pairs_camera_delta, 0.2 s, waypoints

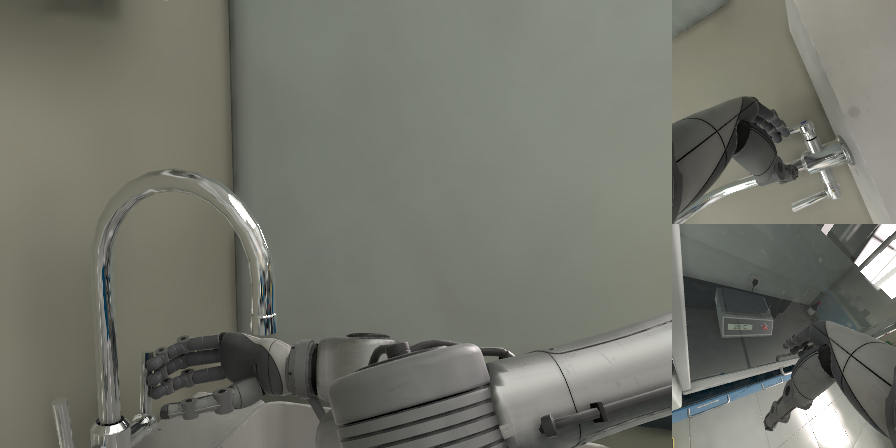R 660 -166 1083, 0 99 15, -45 -13 88, 104, tips 9 -10 133, 25 112 135, 7 113 135, -11 113 131. L -193 198 771, -89 24 -39, 45 26 -85, 47, tips 13 -19 134, 25 -82 136, 6 -81 135, -12 -85 132. Camera 1267, 0 -99 -15

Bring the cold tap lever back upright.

R: position x=-1 y=+0 z=+0 | L: position x=+20 y=-1 z=-2 rotation rx=+0.0 ry=-0.6 rz=-0.4 grip=+24 thumb thumb_x=-1 thumb_y=+7 thumb_z=+0 index index_x=+0 index_y=-13 index_z=-1 middle middle_x=+0 middle_y=-24 middle_z=+0 ring ring_x=+0 ring_y=-6 ring_z=-1
